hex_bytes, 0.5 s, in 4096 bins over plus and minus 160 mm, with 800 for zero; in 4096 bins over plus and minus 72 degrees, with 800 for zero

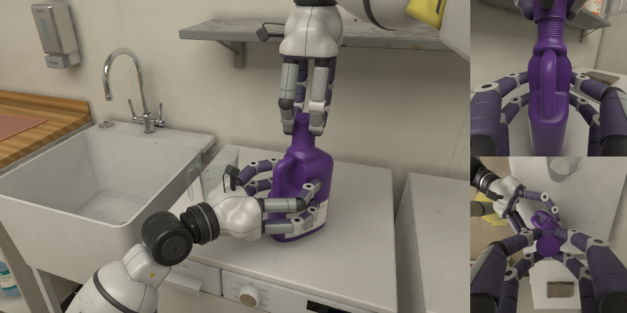R 148 297 683, 0 100 0, 36 0 93, 27, tips 31 -27 234, 29 26 234, -29 19 233, -29 -20 233. L 139 463 681, 85 0 52, 52 0 -85, 76, tips 30 53 234, 29 -49 234, -29 -51 234, -29 55 234. Camera 597, -1 49 87, 100 2 0

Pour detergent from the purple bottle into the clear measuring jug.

6BC804512800800800F1A7FA8267EA8007CD7E08007D97ED8008267E68867C97898077F67F2B29800800800800800800800800800800800800
